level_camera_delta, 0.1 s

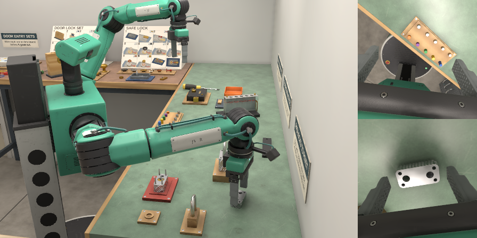R 155 583 886, 0 100 0, -42 0 -91, 84. L -7 344 1559, 0 100 0, 36 0 -93, 110. Base. Camera 615, -1 37 93, 100 2 0

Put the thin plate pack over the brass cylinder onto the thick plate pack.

R500513500500500500500 L500500500 B500500500
